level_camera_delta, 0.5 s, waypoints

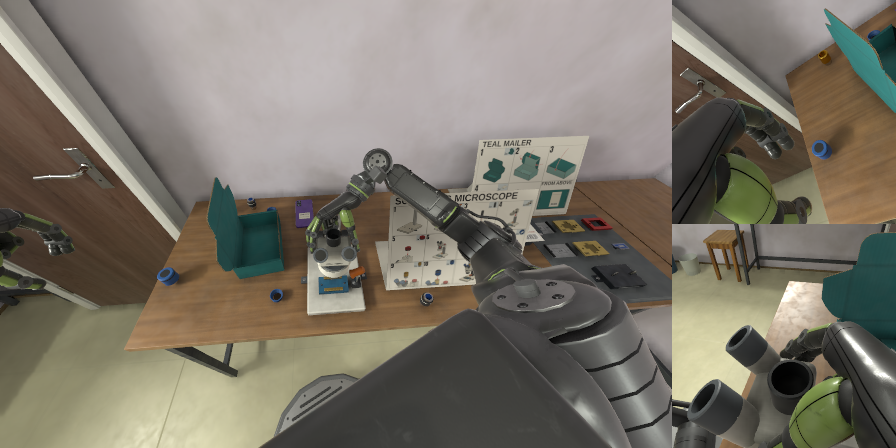R -6 445 317, 0 77 -63, -100 -2 -2, 89, tips 14 -10 124, 22 95 126, 5 95 127, -10 43 56, -22 42 51. L -446 301 182, 0 100 1, 20 1 -98, 46, tips 16 -16 124, 23 -77 125, 6 -77 126, -10 -40 66, -22 -39 59. Base. Head -28 49. Camera 670, 0 75 66, 100 0 0

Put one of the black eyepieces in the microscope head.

R499432520500500500507t501499499i501509499m502510498r500498508l501498507 L499492500500500500501t500501500i500499501m500499500r500501499l500499499 B500500500
